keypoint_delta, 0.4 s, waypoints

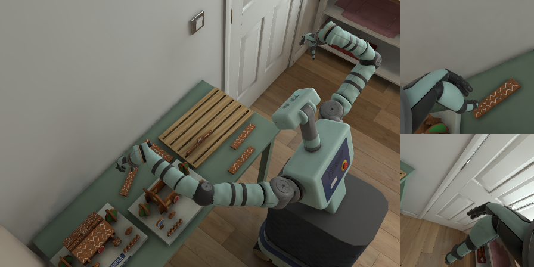R 436 1352 1344, 0 100 0, -41 0 91, 81, tips 13 -10 103, 18 89 104, 3 90 105. L -368 1526 840, 0 100 0, 98 0 -19, 20, tips 13 -23 105, 18 -56 106, 3 -56 105. Base. Camera 1647, -3 83 55, 100 4 0

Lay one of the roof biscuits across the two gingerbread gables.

R500500500500500500500500500 L485592509502501496495501505t500500500i500500500m500500500 B500500500
